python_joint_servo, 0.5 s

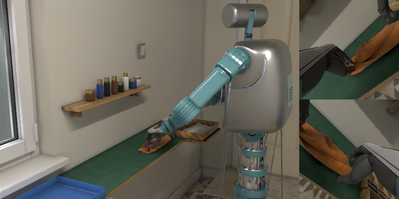R joints 42 9 -75 84 -6 -73 76, 485 10 44, 13 0 -99, 99 2 13, 65, tips 15 7 124, 21 87 126, 4 87 125. L joints 41 45 -80 102 -12 -55 89, 484 200 34, 26 -1 -97, -97 2 -26, 1, tips 15 -41 123, 21 -56 125, 4 -57 124. Torso joints 340. Base. Camera -365 1806 678, 46 -86 -21, -88 -47 -1
right.servo_j([0.734, 0.154, -1.304, 1.466, -0.096, -1.268, 1.322])
right.gripper.move(0.065)
right.move_thumb(0.015, 0.007, 0.124)
right.move_index(0.021, 0.087, 0.126)
right.move_middle(0.004, 0.087, 0.125)
left.servo_j([0.714, 0.783, -1.402, 1.772, -0.208, -0.953, 1.559])
left.gripper.move(0.001)
left.move_thumb(0.015, -0.041, 0.123)
left.move_index(0.021, -0.056, 0.125)
left.move_middle(0.004, -0.057, 0.124)
torso.move(0.340)
base.move(0.000, 0.000, 0.000)

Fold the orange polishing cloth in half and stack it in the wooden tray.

right.servo_j([0.748, 0.136, -1.269, 1.450, 0.007, -1.304, 1.268])
right.move_thumb(0.016, 0.006, 0.124)
left.gripper.move(0.000)
left.move_thumb(0.017, -0.056, 0.117)
left.move_index(0.020, -0.044, 0.120)
left.move_middle(0.004, -0.054, 0.122)
